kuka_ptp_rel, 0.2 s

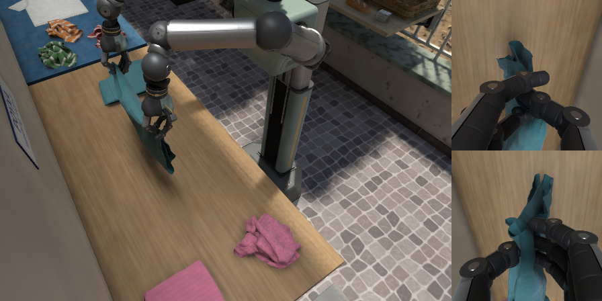R joints 131 21 -126 79 -72 33 -36, 648 -190 1172, 17 1 -99, -99 1 -17, 1, tips 0 -7 143, 23 11 146, 0 12 146, -23 11 147. L joints 130 19 -127 74 -73 33 -39, 661 194 1172, 17 1 -98, 98 0 17, 0, tips 0 0 140, 23 14 139, 0 -15 148, -23 11 140. Torso joints 759. Base. Camera 856 879 1898, -35 -53 -77, -83 56 -1

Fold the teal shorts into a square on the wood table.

R: PTP_REL {A1 -0.92, A2 -0.59, A3 -0.24, A4 -1.56, A5 1.46, A6 -1.89, A7 -0.15}
R: GRIP(0.0)
L: PTP_REL {A1 -0.84, A2 -0.18, A3 0.04, A4 -0.94, A5 1.71, A6 -2.26, A7 0.29}
